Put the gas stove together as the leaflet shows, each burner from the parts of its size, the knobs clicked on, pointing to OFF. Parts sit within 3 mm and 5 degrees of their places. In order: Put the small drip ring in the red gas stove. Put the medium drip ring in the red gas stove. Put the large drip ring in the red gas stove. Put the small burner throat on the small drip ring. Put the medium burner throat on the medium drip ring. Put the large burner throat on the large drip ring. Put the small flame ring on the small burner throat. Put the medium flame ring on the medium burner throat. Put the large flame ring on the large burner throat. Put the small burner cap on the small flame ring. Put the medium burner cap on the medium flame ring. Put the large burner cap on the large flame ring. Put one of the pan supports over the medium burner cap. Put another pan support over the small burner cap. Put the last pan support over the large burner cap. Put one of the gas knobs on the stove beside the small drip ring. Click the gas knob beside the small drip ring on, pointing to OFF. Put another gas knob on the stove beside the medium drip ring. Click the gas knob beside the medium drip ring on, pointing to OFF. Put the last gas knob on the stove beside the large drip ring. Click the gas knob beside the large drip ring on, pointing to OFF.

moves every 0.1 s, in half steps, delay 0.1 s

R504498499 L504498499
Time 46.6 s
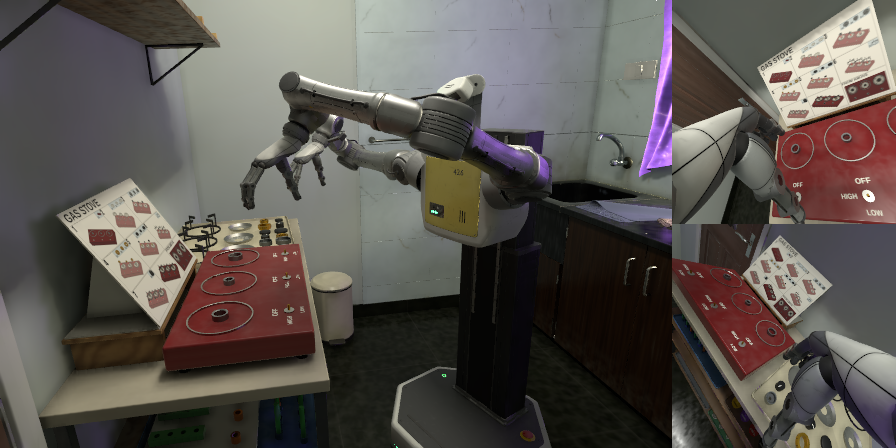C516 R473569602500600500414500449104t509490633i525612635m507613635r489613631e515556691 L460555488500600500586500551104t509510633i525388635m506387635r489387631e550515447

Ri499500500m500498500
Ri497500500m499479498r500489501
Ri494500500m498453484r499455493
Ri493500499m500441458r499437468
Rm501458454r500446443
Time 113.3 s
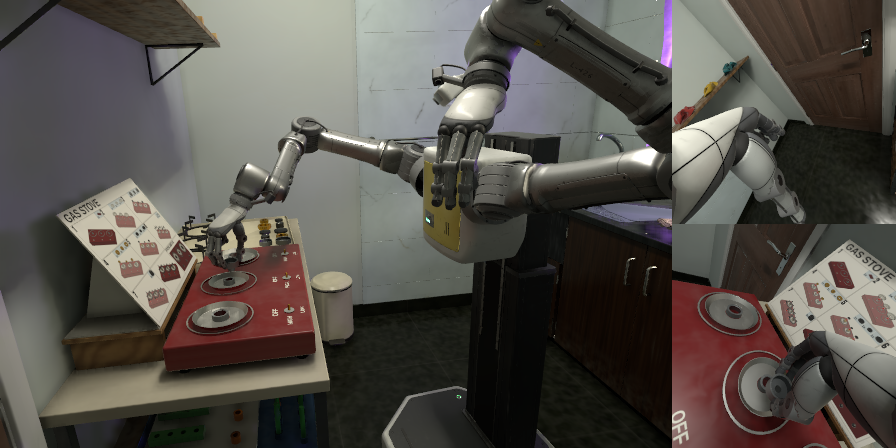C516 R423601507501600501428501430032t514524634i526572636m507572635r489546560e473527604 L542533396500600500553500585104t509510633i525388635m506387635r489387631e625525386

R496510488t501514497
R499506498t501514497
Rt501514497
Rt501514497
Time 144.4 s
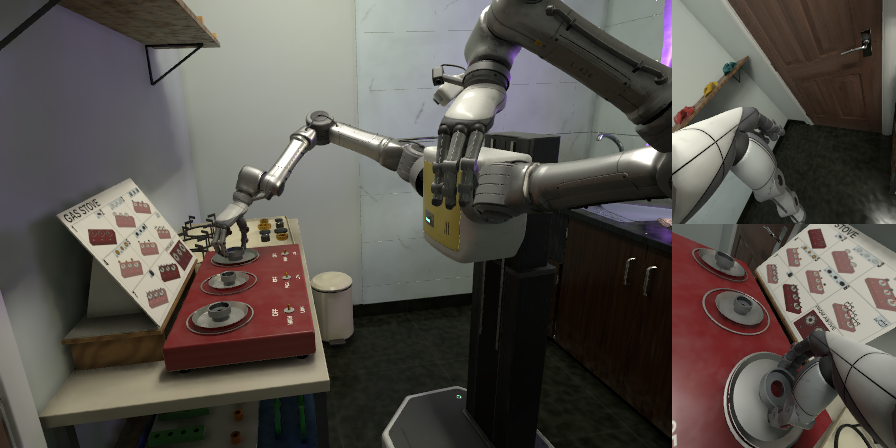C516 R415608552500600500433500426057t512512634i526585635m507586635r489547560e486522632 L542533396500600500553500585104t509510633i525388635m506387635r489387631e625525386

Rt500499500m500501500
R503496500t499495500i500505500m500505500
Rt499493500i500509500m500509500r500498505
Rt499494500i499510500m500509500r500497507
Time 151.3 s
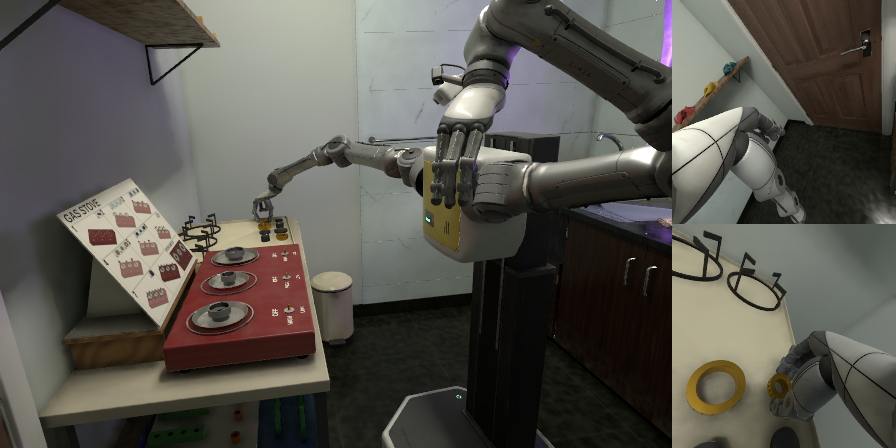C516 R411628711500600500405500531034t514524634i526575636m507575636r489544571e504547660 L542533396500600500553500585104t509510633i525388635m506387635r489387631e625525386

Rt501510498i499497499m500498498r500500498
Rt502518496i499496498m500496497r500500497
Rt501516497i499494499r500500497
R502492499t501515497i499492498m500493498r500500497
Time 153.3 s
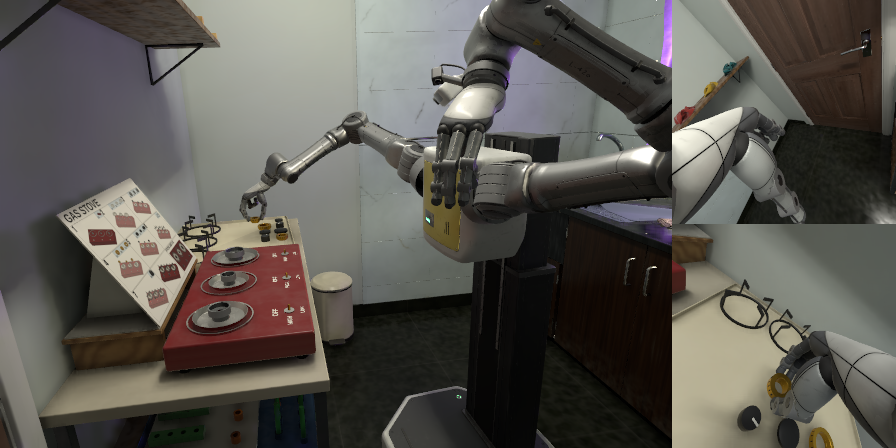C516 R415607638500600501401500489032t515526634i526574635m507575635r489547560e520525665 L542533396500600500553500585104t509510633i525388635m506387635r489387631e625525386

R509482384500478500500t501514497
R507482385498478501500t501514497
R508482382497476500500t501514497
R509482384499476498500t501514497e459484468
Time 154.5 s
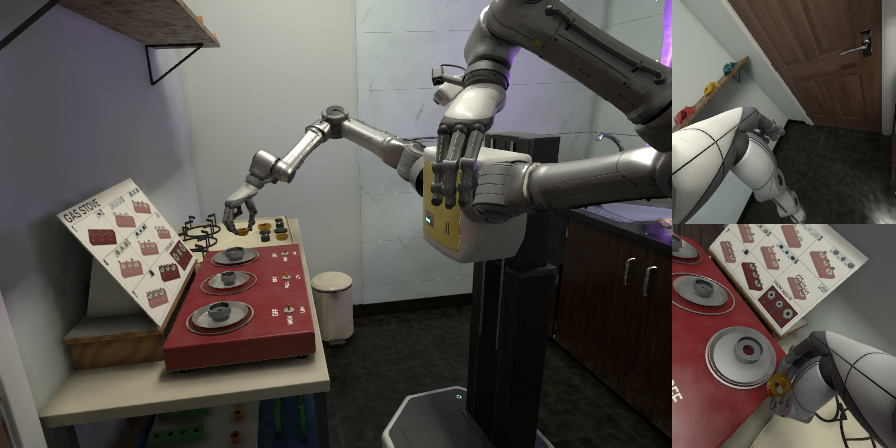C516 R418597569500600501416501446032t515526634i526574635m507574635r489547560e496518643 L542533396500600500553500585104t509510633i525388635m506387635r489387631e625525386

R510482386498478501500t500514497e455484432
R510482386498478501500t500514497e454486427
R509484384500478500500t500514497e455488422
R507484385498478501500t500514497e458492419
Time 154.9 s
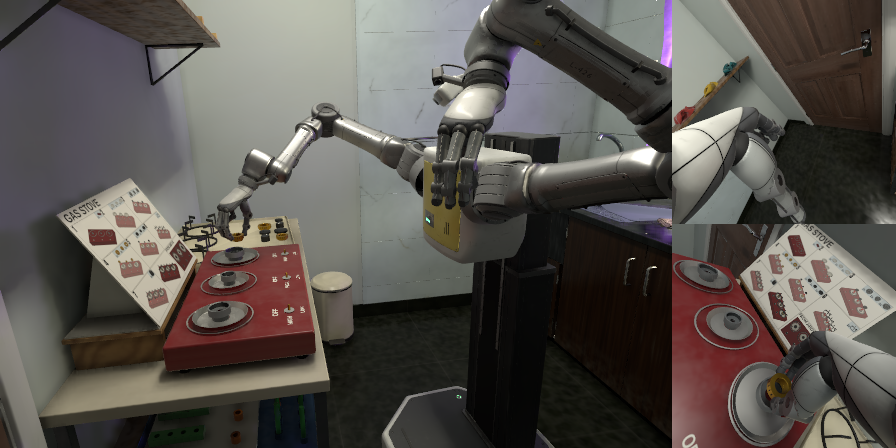C516 R420594546500600501426500433032t514526634i526574635m507574635r489547560e487515629 L542533396500600500553500585104t509510633i525388635m506387635r489387631e625525386

R507488385498476501500t500514497
R509492387498478501500t500514497
R508500392500482500500t500514497
R508508402500488500500t500514497e470508418
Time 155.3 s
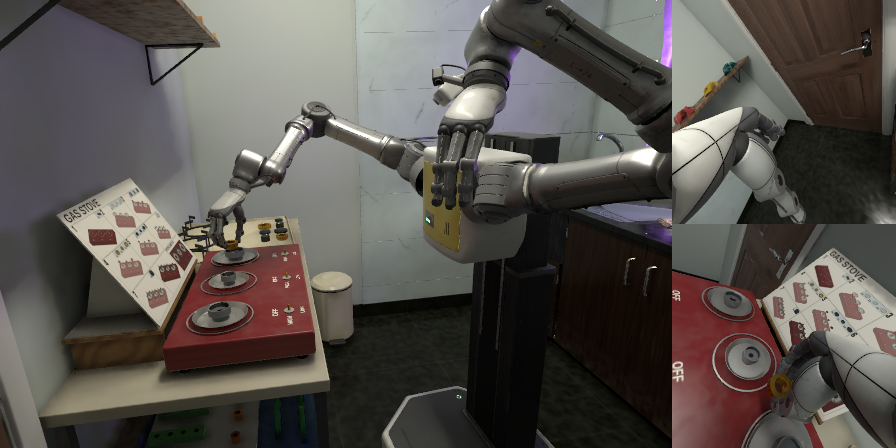C516 R421593522500600501437500422032t514526634i526574635m507574635r489547560e479515612 L542533396500600500553500585104t509510633i525388635m506387635r489387631e625525386

R506516421497492500500t500514497e475512429
R505520439t500514497
R504526465498498501500t500514497
R501526482t500514497
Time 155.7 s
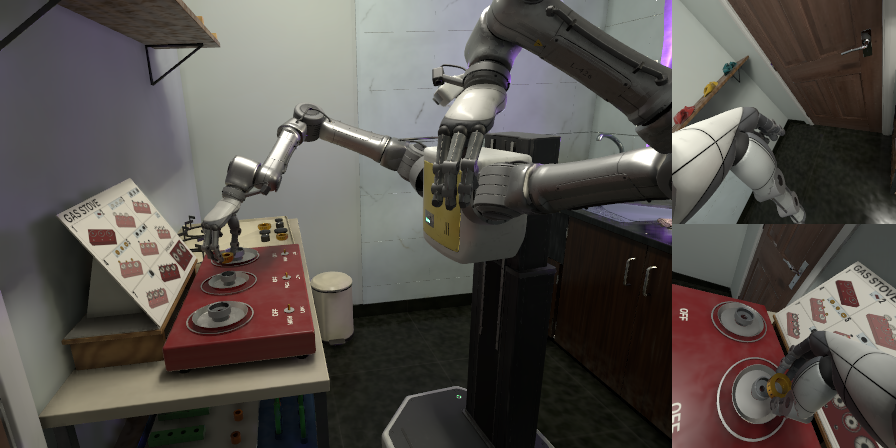C516 R422597506501600500441501419032t514526634i526574635m507574635r489547560e475517600 L542533396500600500553500585104t509510633i525388635m506387635r489387631e625525386

R504522495t500514497
R503514500t500514497
Rt500514497
Rt500514497
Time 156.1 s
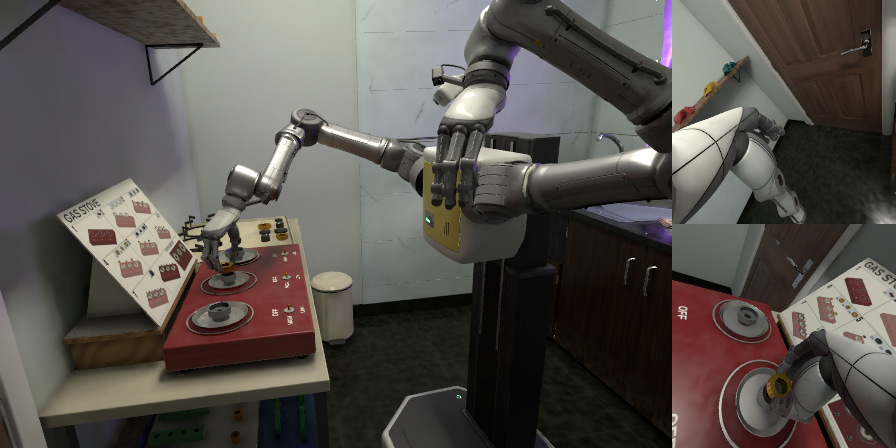C516 R422601504500600500441500419032t514526634i526574635m507574635r489547560e474520599 L542533396500600500553500585104t509510633i525388635m506387635r489387631e625525386

Rt500514497
Rt500514497
Rt500514497
Rt500514497
R501498504t500514497
R502500506t500514497
Rt500514497
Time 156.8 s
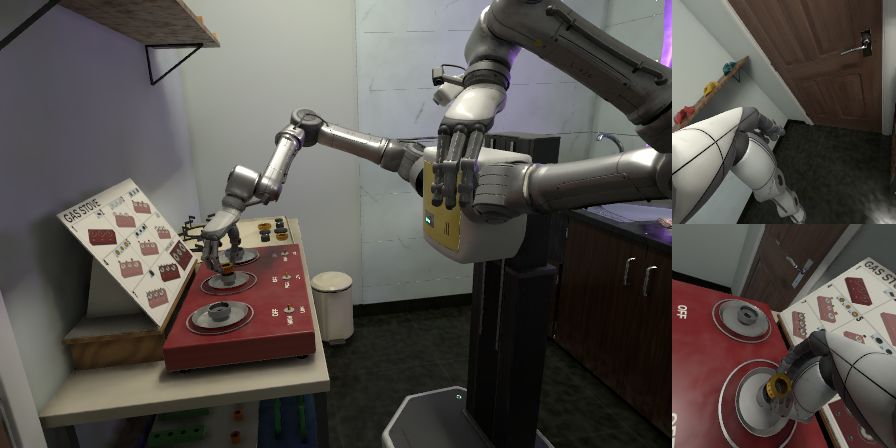C516 R422601504500600500441500419032t514526634i526574635m507574635r489547560e474520600 L542533396500600500553500585104t509510633i525388635m506387635r489387631e625525386

Rt500514497
Rt500514497
Rt500514497
R502498503502500503500t500514497
R508500504509500513500t500514497
R511502504514500519500t500514497
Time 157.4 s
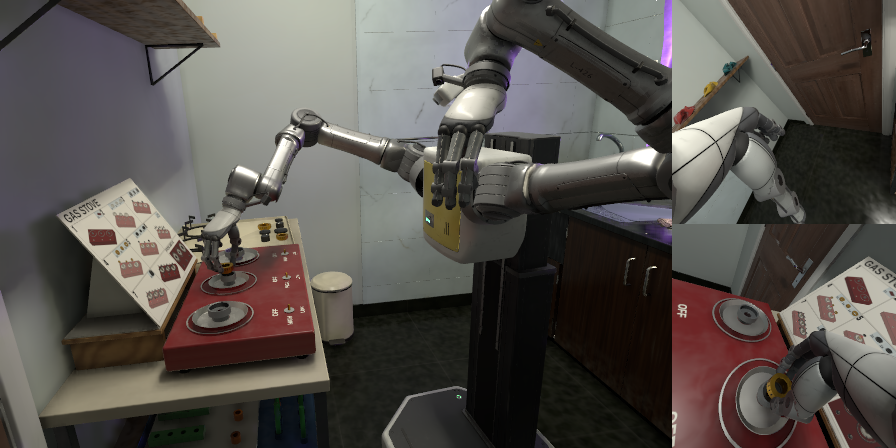C516 R422601505498600502441500419032t514526634i526574635m507574635r489547560e474519599 L542533396500600500553500585104t509510633i525388635m506387635r489387631e625525386

R511504502513500518500t500514497
R507506500508500511500t500514497
R509504498t500514497
R507502500t500514497
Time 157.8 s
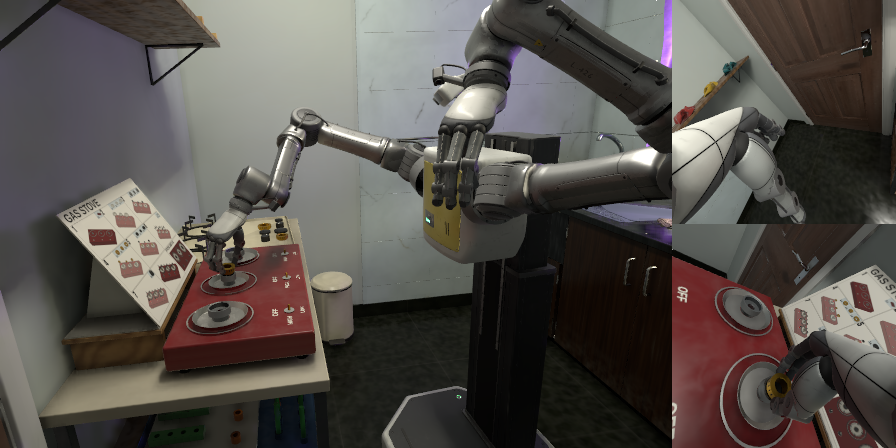C516 R423603505488599510441501419032t514526634i526574635m507574635r489547560e474520598 L543533396500600500553500585104t509510633i525388635m506387635r489387631e625525386

R502502503495500494500t500514497e499500498
R496504505489500486500t500514497e500502503
R493504508484500482500t500514497
R494504509485500483500t500514497
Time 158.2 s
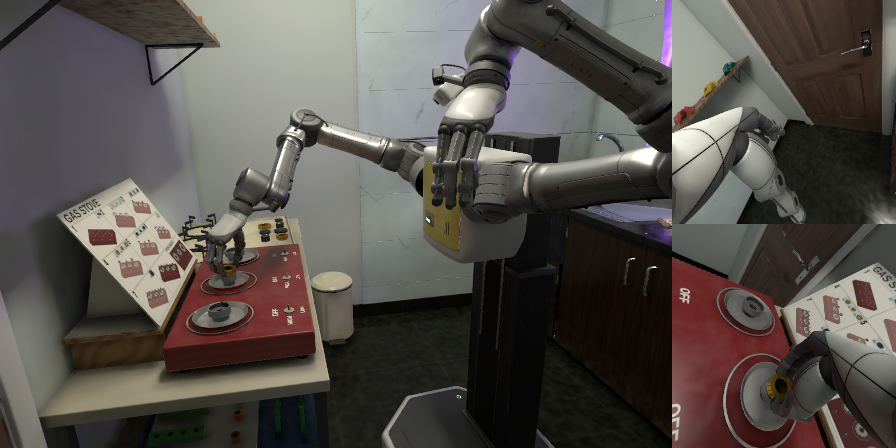C516 R423604505496600504441500419032t514526634i526574635m507574635r489547560e474520599 L542533396500600500553500585104t509510633i525388635m506387635r489387631e625525386

Rt500514497
R501498504498500497500t500514497
Rt500514497
Rt500514497
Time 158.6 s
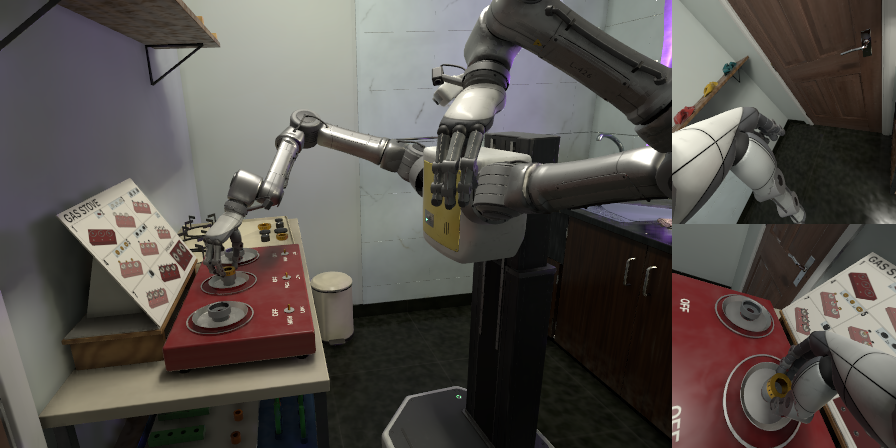C516 R423604505500600500441500419032t514526634i526574635m507574635r489547560e474521600 L542533396500600500553500585104t509510633i525388635m506387635r489387631e625525386

R501498502t500514497
Rt500507498i500496499m500497499
Rt500501500i500499500m500499500
R504496502t500499500i500501500m500501500
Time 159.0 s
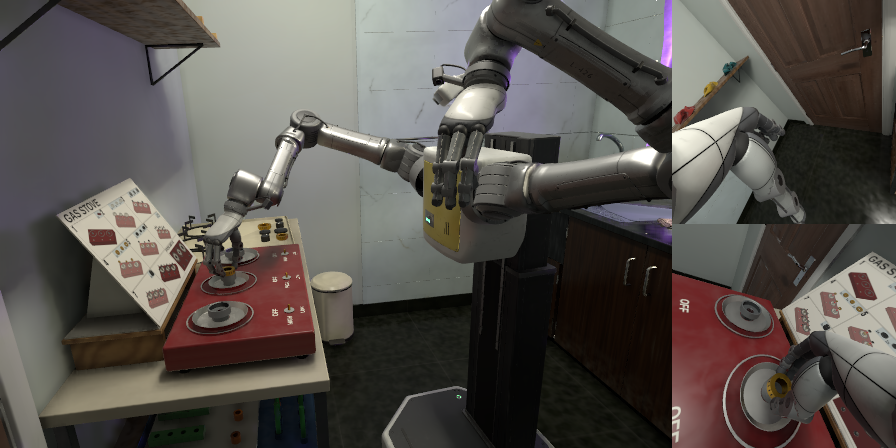C516 R422604505500600500441500419034t514525634i526575635m507575635r489547560e474521600 L542533396500600500553500585104t509510633i525388635m506387635r489387631e625525386

R504494502
Rt500500499i500501500m500501500
Rt500499500i500501500m500501500
Rt499495500i500505500m500505500
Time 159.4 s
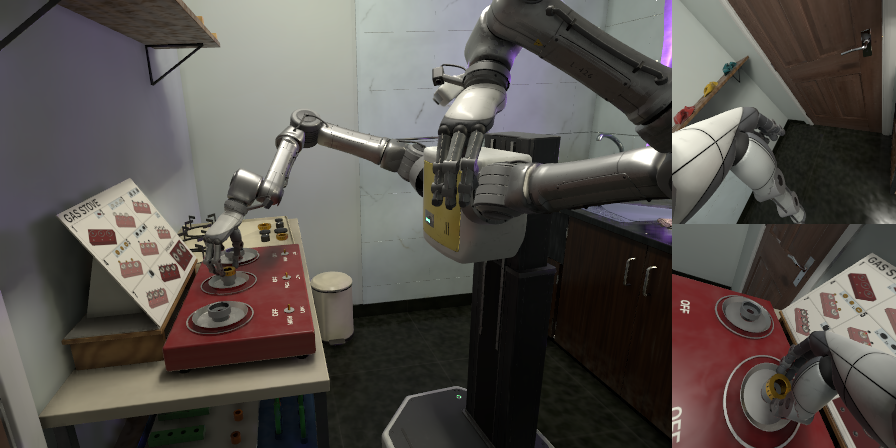C516 R423604505500600500441500419037t514523634i526576636m507576635r489547560e474521600 L542533396500600500553500585104t509510633i525388635m506387635r489387631e625525386

Rt499492500i500509500m500509500r500498505
Rt499492500i500510500m500510500
Rr500499506
Rr500499506
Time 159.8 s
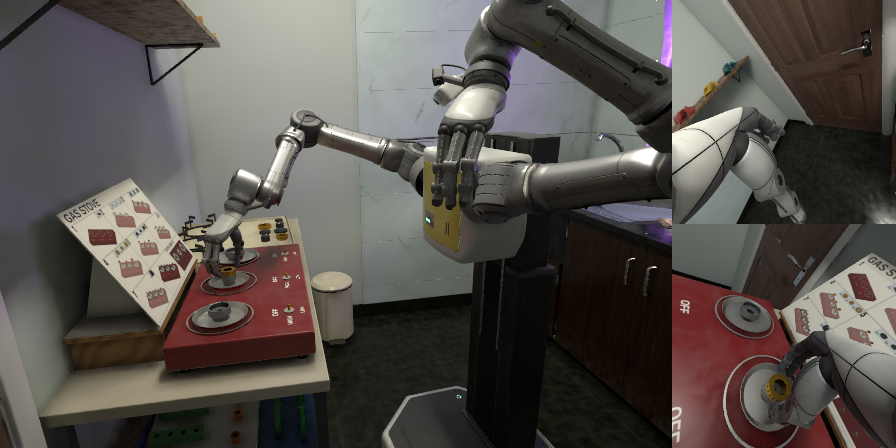C516 R423604505500600500441500419056t513515634i526587636m507587636r489545566e474521600 L542533396500600500553500585104t509510633i525388635m506387635r489387631e625525386

Rr500499505
R501484502r500499504
R502462503e508474494
R504448522500504500500
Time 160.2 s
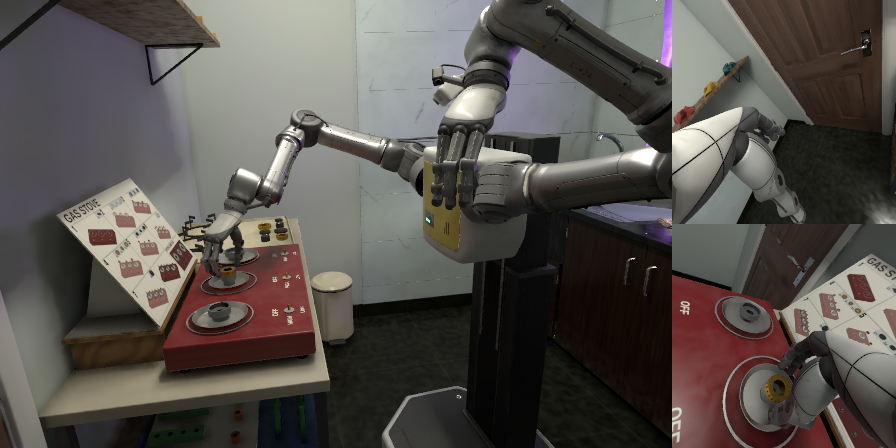C516 R423601505500600500441500419057t513514634i526587636m507587636r489544571e475518600 L542533396500600500553500585104t509510633i525388635m506387635r489387631e625525386

R508448554500508500500
R511462589500516500500
R512480608500526500500
R513498612500534500500e533496582
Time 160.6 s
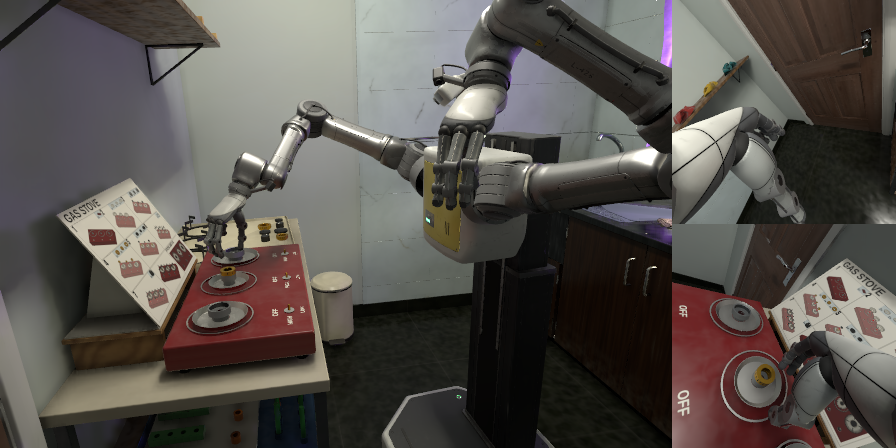C516 R424593520500600500433500426057t513514634i526587635m507587635r489544571e481513614 L543533396500600500553500585104t509510633i525388635m506387635r489387631e625525386

R513506609500538500500e532502578
R514510607502540499500e533508575
R514512607502540499500e533514572
R515516608502540499500e537516570
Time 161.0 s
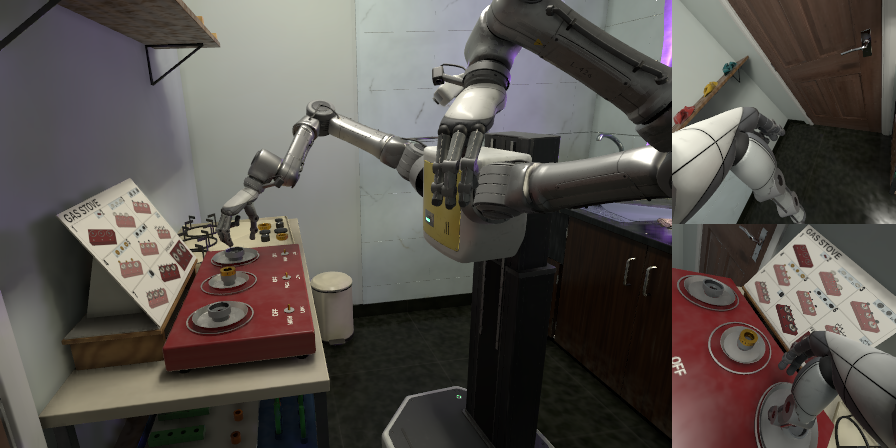C516 R427595545500600500413500450057t513514634i526587636m507587636r489544571e488515630 L542533396500600500553500585104t509510633i525388635m506387635r489387631e625525386

R515516608500540500500e539514566
R514516607500538500500e539514560
R514518607502538499500e540512555
R514516607502540499500
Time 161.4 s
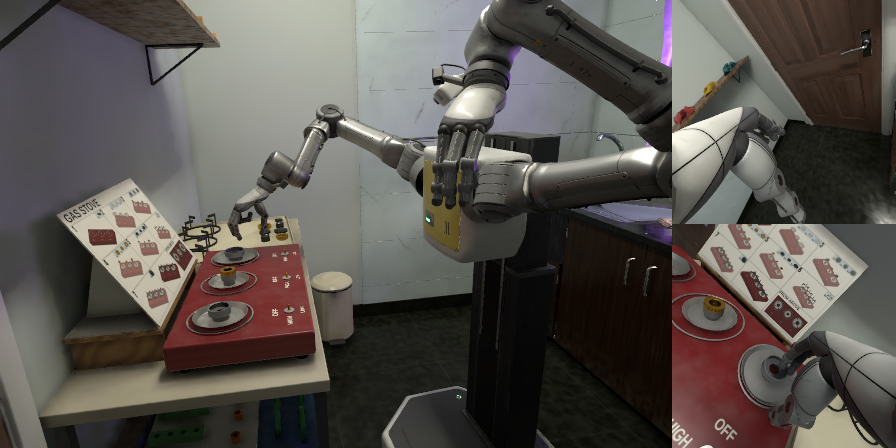C516 R429598564500600500404500473057t513514634i526587635m507587635r489544571e497518644 L542533396500600500553500585104t509510633i525388635m506387635r489387631e625525386

R514516607500540500500
R514516607500540500500
R514518607502538499500
R513516605502538499500e542508536
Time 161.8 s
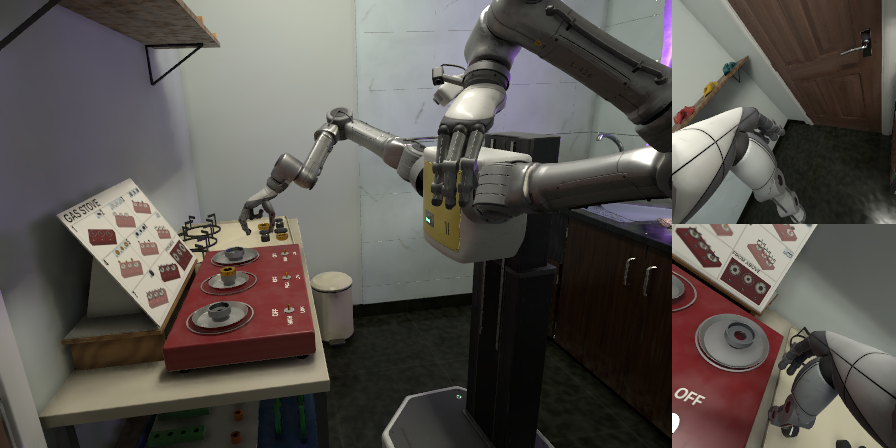C516 R432602585500600500400500501057t513514634i526587635m507587636r489544571e507522655 L542533396500600500553500585104t509510633i525388635m506387635r489387631e625525386

R513516605502540499500e540510535
R513516605500540500500e541510532
R514516607500540500500e541508529
R514518607502540499500
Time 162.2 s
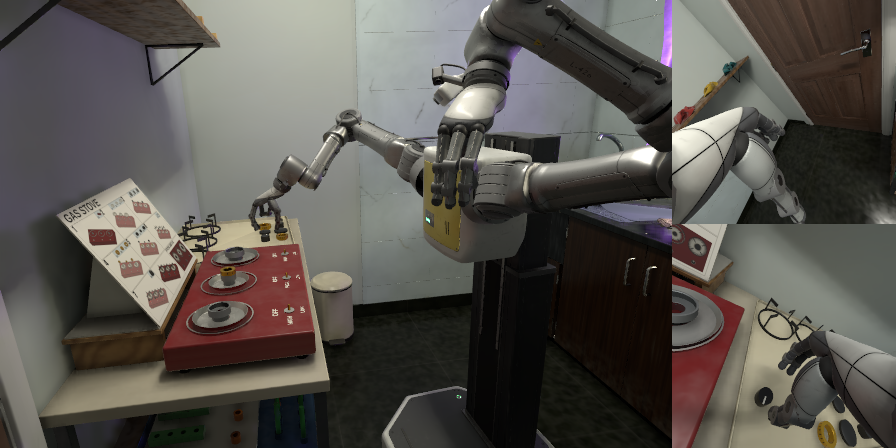C516 R434606607500600499404500529057t513514634i526587635m507587635r489544571e516523662 L542533396500600500553500585104t509510633i525388635m506387635r489387631e625525386

R513518605502540499500
R513520605503538500500
R514522604501538502500
R515524601500536500500
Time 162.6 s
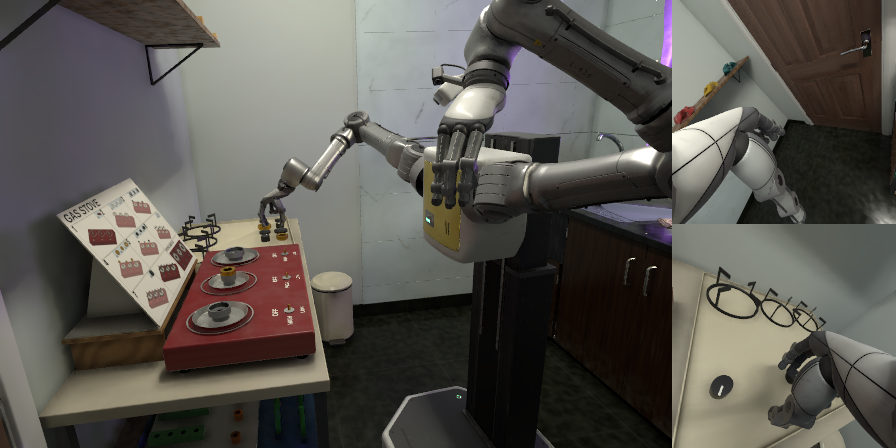C516 R437610629500600500416500554057t513514634i526587635m507587636r489544571e524526667 L542533396500600500553500585104t509510633i525388635m506387635r489387631e625525386

R513526595500532500500
R512526583502524499500
R509528570503516500500
R507528550
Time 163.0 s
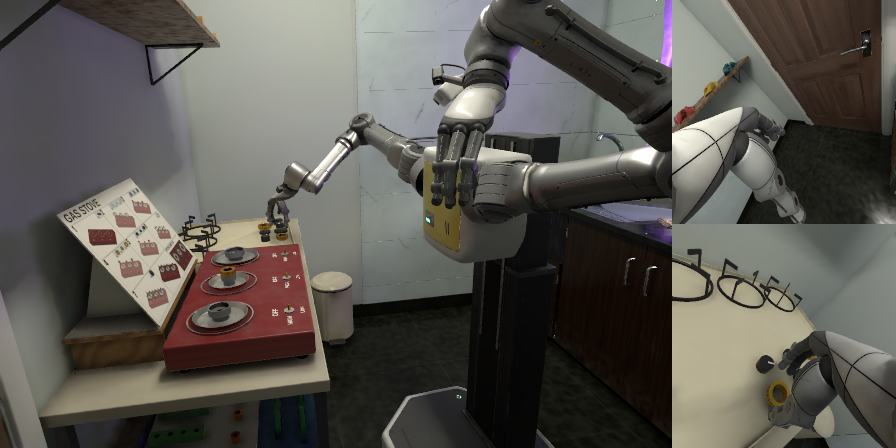C516 R439616646500600500427500568057t513514634i526587635m507587636r489544571e528528670 L542533396500600500553500585104t509510633i525388635m506387635r489387631e625525386

R505528531
R503520515500500500500
R502512506
hold
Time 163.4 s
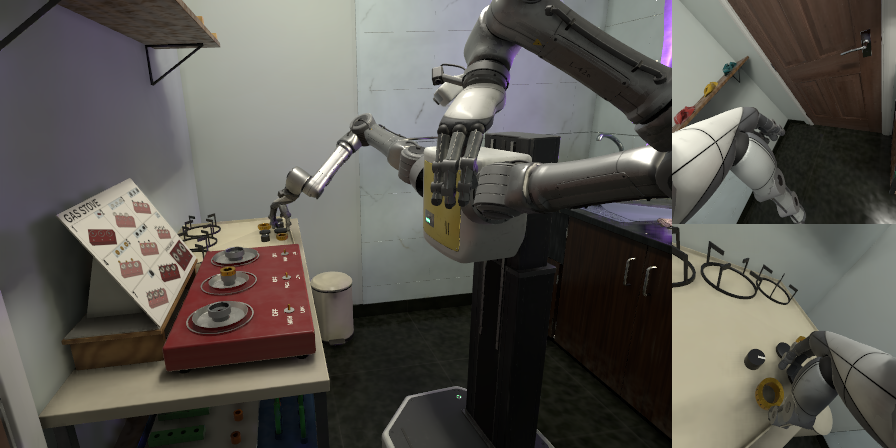C516 R439621651500600500428500569057t513514634i526587635m507587635r489544571e529529670 L542533396500600500553500585104t509510633i525388635m506387635r489387631e625525386

R502500499
hold
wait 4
R502498496
hold
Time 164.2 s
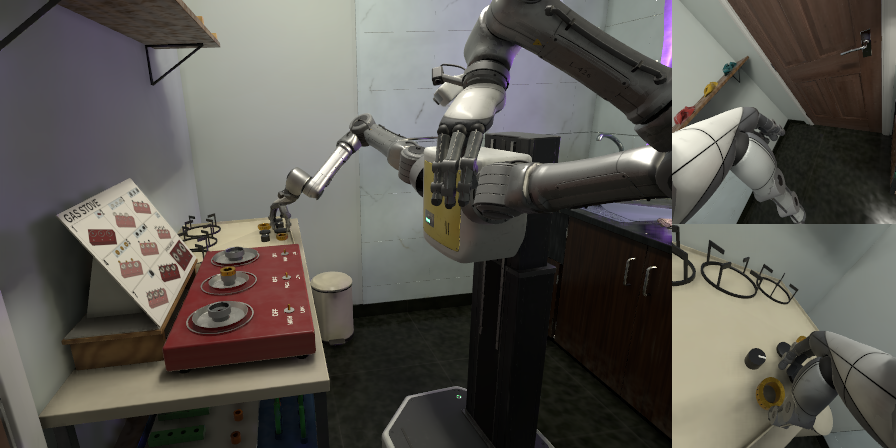C516 R439621650500600500428500569057t513514634i526587635m507587636r489544571e528529670 L542533396500600500553500585104t509510633i525388635m506387635r489387631e625525386

hold
hold
R503516500
R500532500
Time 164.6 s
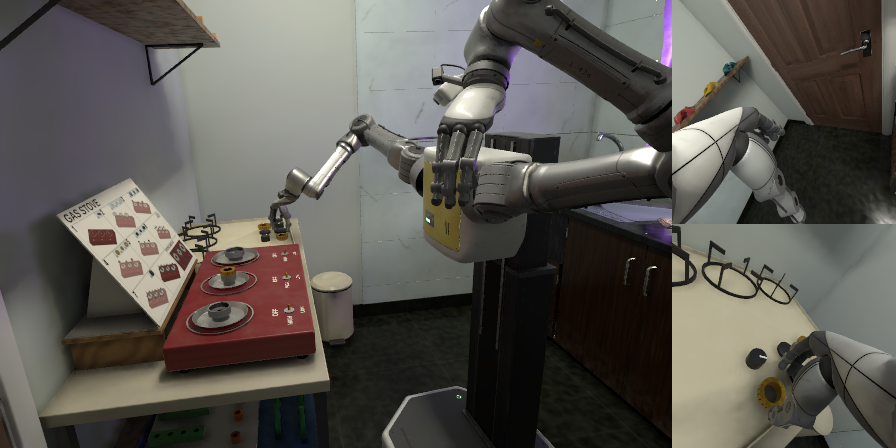C516 R439622650500600500428500569057t513514634i526587635m507587635r489544571e528529670 L542533396500600500553500585104t509510633i525388635m506387635r489387631e625525386

R500536500
R501528502
R504518499
hold
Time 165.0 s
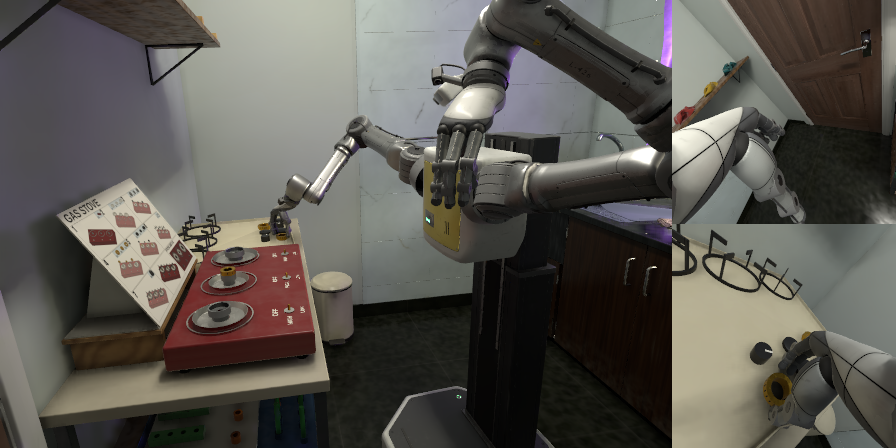C516 R439628650500600500428500569057t513514634i526587635m507587636r489544571e525531669 L542533396500600500553500585104t509510633i525388635m506387635r489387631e625525386

hold
hold
Rt500502500i499498500m500498500
Rt501505500i499495500m500495500
Rm500495500
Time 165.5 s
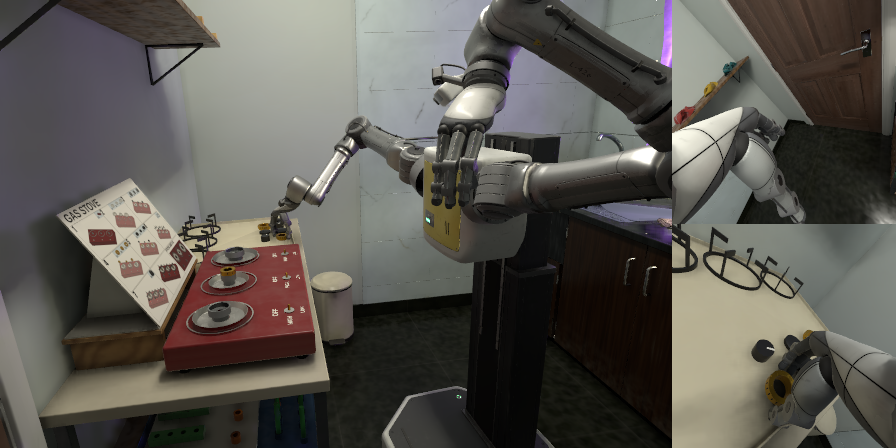C516 R439628650500600500428500569053t513516634i525585636m507585636r489544571e525531669 L542533396500600500553500585104t509510633i525388635m506387635r489387631e625525386

Rt501504500i500495500m500495500
Rt501504500i500495500m500495500
Ri500495500m500495500
Rt500499500i500499500m500499500
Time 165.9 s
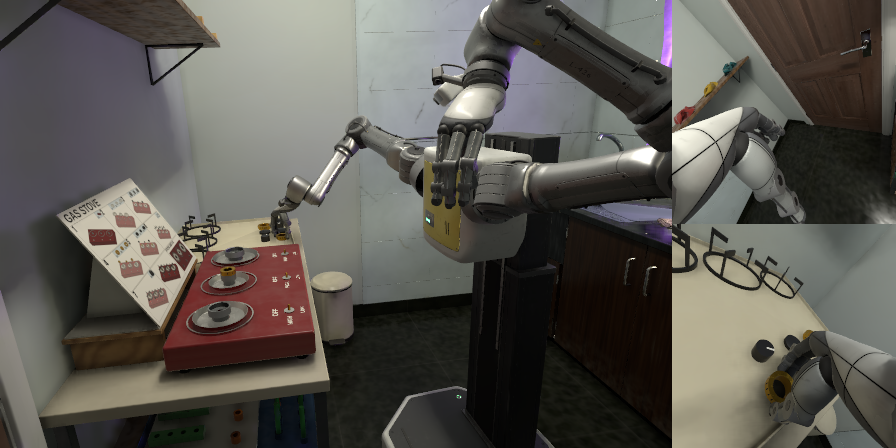C516 R439628650500600500428500569045t513519634i525580636m507580636r489544571e525531669 L542533396500600500553500585104t509510633i525388635m506387635r489387631e625525386

Rt500505500i500498500m500498499r500500499
Rt501512498i500496499m500495498r500500497
Rt501516498i500494499m500493498
R501494502t501514497r500500497
R501476502t501515498i499492499m499492498r500500497
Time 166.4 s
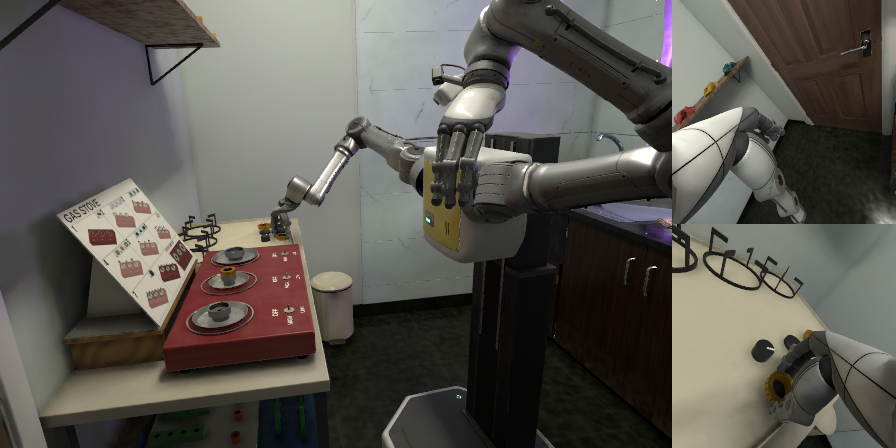C516 R439628650500600500428500569043t514521634i526579636m507580635r489544568e525531669 L542533396500600500553500585104t509510633i525388635m506387635r489387631e625525386

R500454497t501515498r500500497
R501432482t501514498r500500497
R500420463500496500500t501515497m500492498r500501497
R499428434500490500500t501515497r500501497
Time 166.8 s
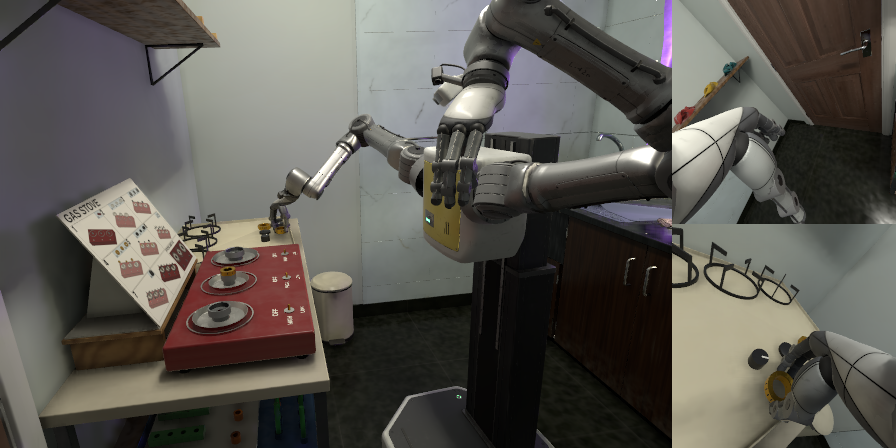C516 R439617647500600500427500568042t514520634i526579636m506579635r489544564e529529670 L542533396500600500553500585104t509510633i525388635m506387635r489387631e625525386

R496442411500486500500t501515497r500501497
R495456395500480500500t501515497
R494466390500474500500t501515497r500501498e458486476
R495474389500470500500t501515497e455484473
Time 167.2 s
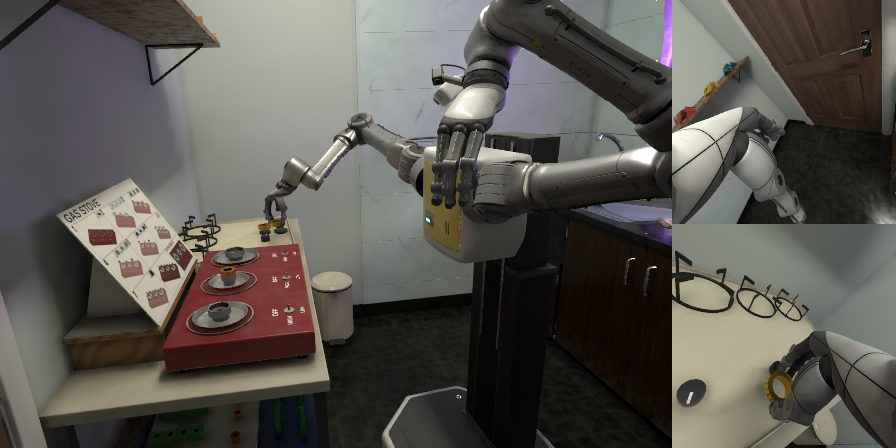C516 R438607627500600500418500558042t514521634i526579636m507579635r489545561e523526667 L542533396500600500553500585104t509510633i525388635m506387635r489387631e625525386

R495478389500470500500t501515497i499492498r500501499
R497482388500470500500t501515497
R496484386499470498500t501515497
R494486388497472500500t501515497
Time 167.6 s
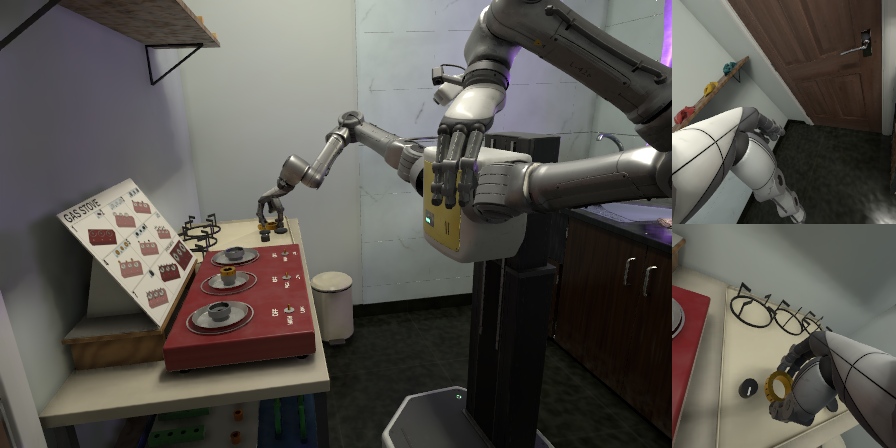C516 R436603601500600501407500537042t514520634i526579635m507579635r489546560e513524661 L542533396500600500553500585104t509510633i525388635m506387635r489387631e625525386

R495486389498472501500t501515497e443486453
R497486388498470501500t501515497
R497484388500470500500t501515497
R495486389500470500500t501515498
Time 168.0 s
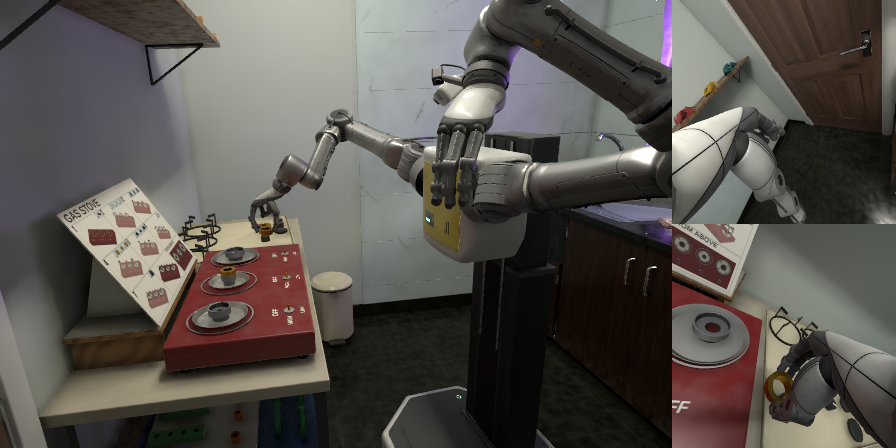C516 R435601580500600501402500519042t514520634i526579635m507579635r489546560e501522650 L542533396500600500553500585104t509510633i525388635m506387635r489387631e625525386

R495486389500472500500t501515498e446488440
R495486389497470500500t501515498e450486435
R495486389497470500500t501516497m500493498e452488431
R497486391498470501500t501516497e455492432
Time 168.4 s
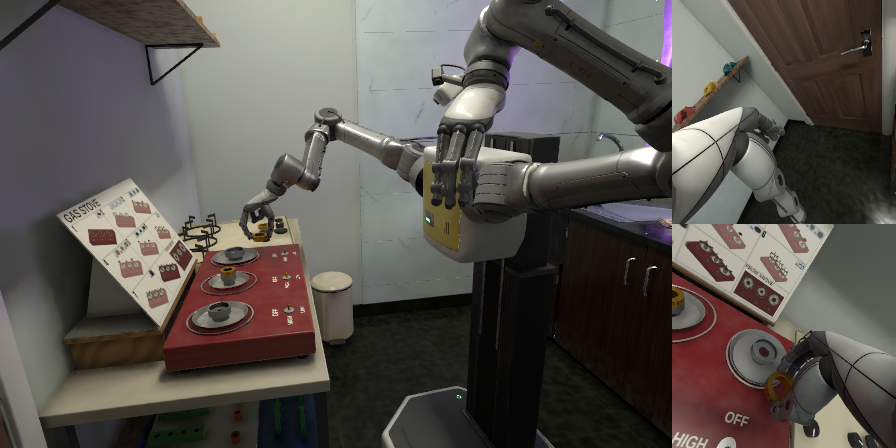C516 R434599557500600501400500499042t514520634i526579635m507579635r489546560e491519637 L542533396500600500553500585104t509510633i525388635m506387635r489387631e625525386

R497486391498472501500t501516497e456496430
R495484389498472501500t501516497e458496426
R494486390500472500500t500516497e460496422
R495486389498470501500t500516497e465496419
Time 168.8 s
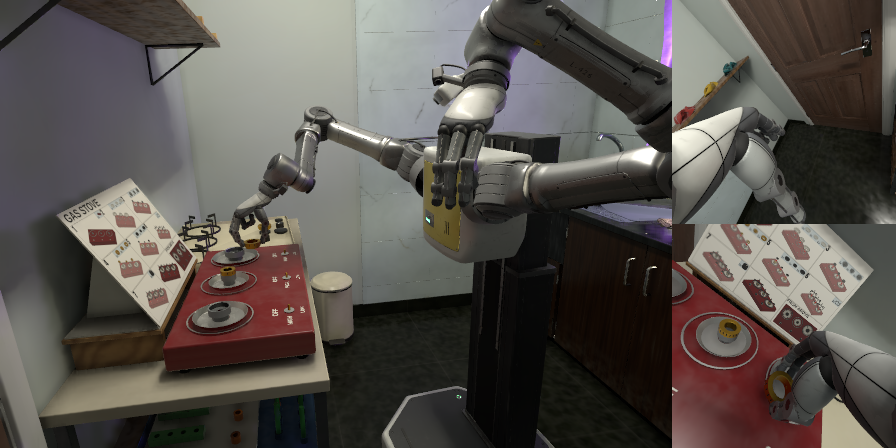C516 R432597534500600501402501478042t514520634i526579635m507579635r489546560e482518622 L542533396500600500553500585104t509510633i525388635m506387635r489387631e625525386

R497486391498470501500t500516497e469498421
R497486391498470501500t500516497e472500419
R494484390498472501500t500516497e476502416
R494486390498472501500t500516497e479504414
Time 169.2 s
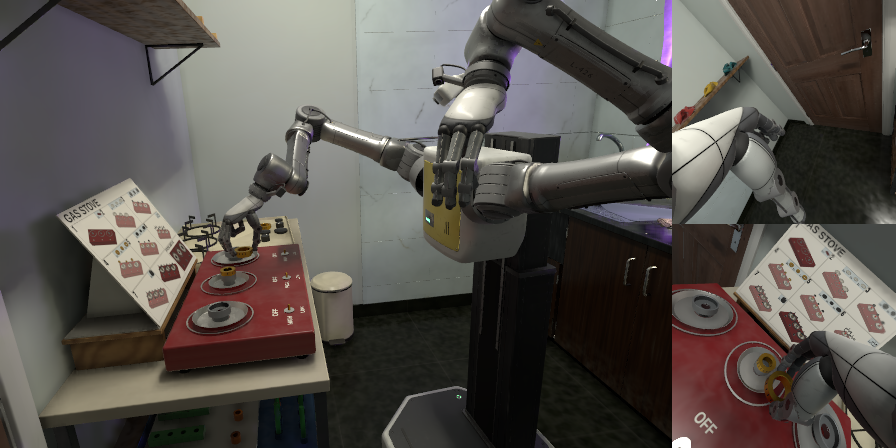C516 R431594508500600501410501456042t514520634i526579635m507579635r489546560e476517605 L542533396500600500553500585104t509510633i525388635m506387635r489387631e625525386

R495486392498470501500t500516497e482506414
R495488392498470501500t500516497e485508412
R495490392497472500500t500516497e488514409
R494494390498472501500t500516497e493516406
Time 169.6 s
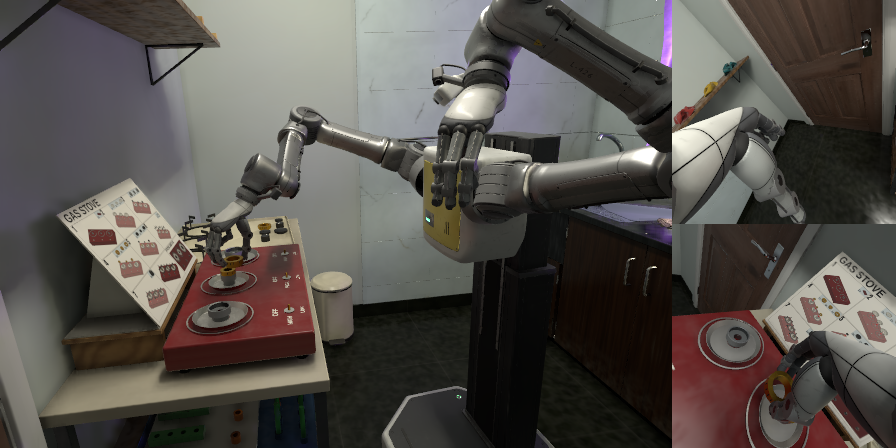C516 R430593488501600501420501441042t514520634i526579635m507579635r489546560e473518587 L542533396500600500553500585104t509510633i525388635m506387635r489387631e625525386

R495498392498474501500t500516497e496522404
R495504399498478501500t500516497e498528407
R495510409498484501500t500516497e500534413
R494518428497490502500t500516497e503532426
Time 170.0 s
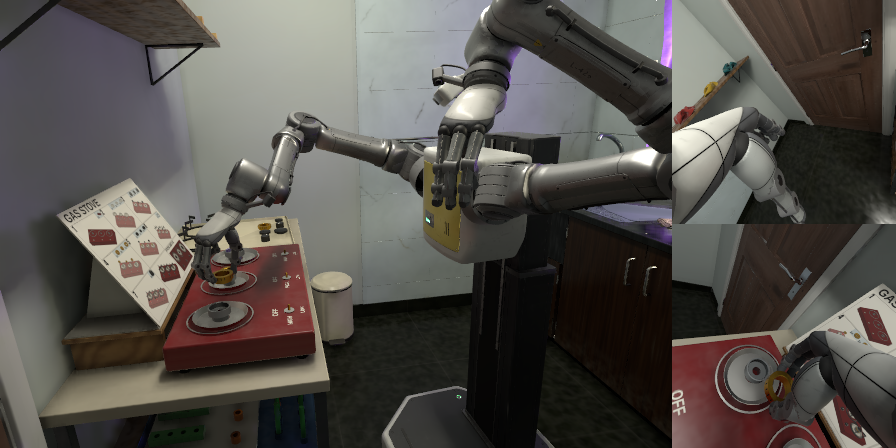C516 R429594464501600501431501428042t514520634i526579635m507579635r489546560e473523568 L542533396500600500553500585104t509510633i525388635m506387635r489387631e625525386

R495526446t500516497e503532440
R497528470498498501500t500516497e500532460
R499526486t500516497
R500518497t500516497
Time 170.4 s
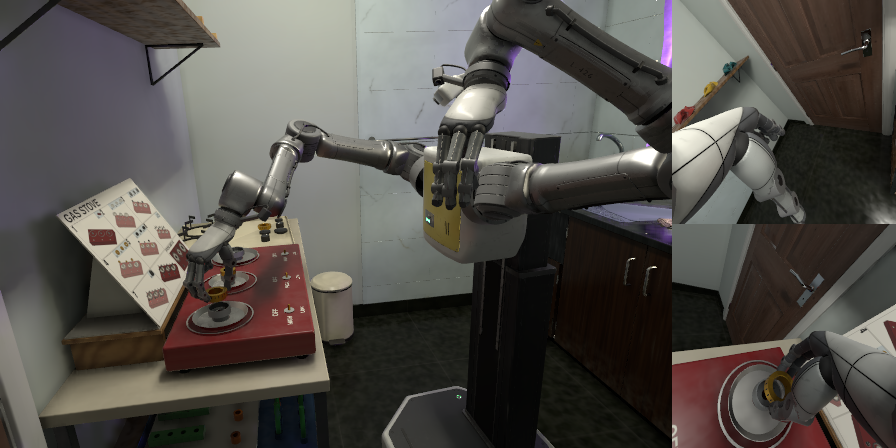C516 R429600457500600501432501426042t514520634i526579635m507579635r489546560e474528559 L542533396500600500553500585104t509510633i525388635m506387635r489387631e625525386

R500512503t500516497
R501504504t500516497
Rt500516497
Rt500516497
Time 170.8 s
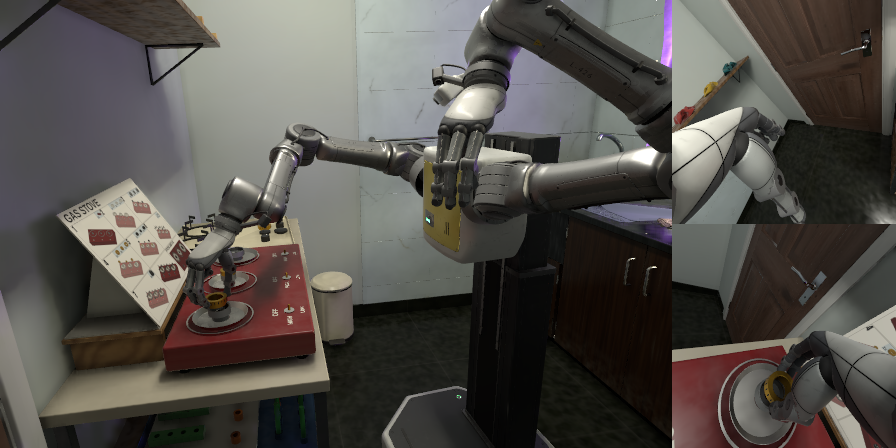C516 R428602457500600500432500426042t514520634i526579635m507579635r489546560e473530559 L542533396500600500553500585104t509510633i525388635m506387635r489387631e625525386

Rt500516497
Rt500516497
Rt500516497
Rt500516497
R502496506t500516497
Rt500516497
Rt500516497
Rt500516497
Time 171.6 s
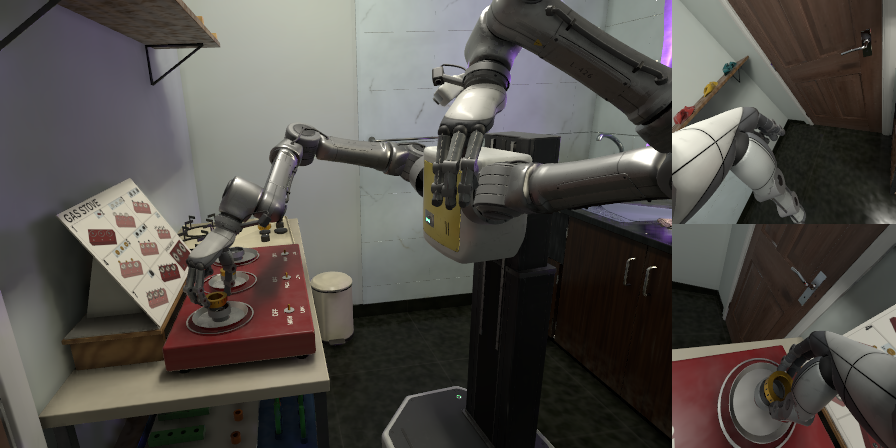C516 R428601458500600500432500427042t514520634i526579635m507579635r489546560e473529559 L542533396500600500553500585104t509510633i525388635m506387635r489387631e625525386

Rt500516497
R504498502501500502500t500516497m500494499
R511498502504500505500t500516497
R511498502506500508500t500516497
R507500502507500510500t500516497m500493498
R504504502509500508500t500515497
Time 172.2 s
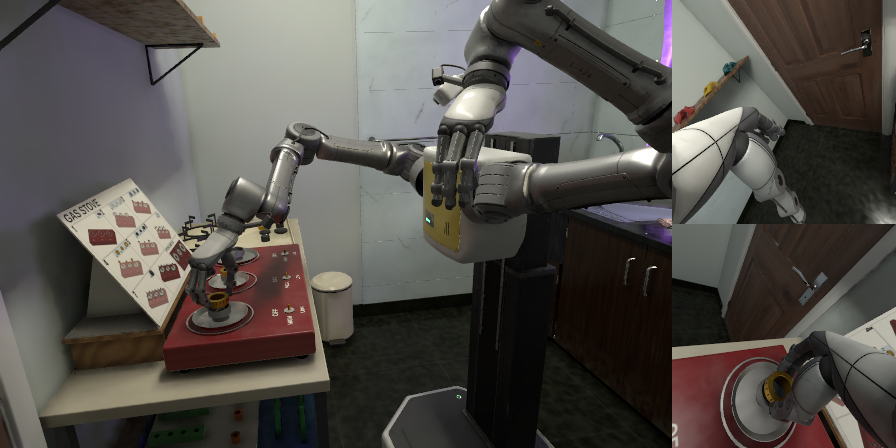C516 R429602458496600503432500427042t514520634i526579635m507580636r489546560e474528558 L542533396500600500553500585104t509510633i525388635m506387635r489387631e625525386

R504506502509500508500t500515497
R506504501506500508500t500516497
R506500498t500516497
R506500498499500498500t500516497
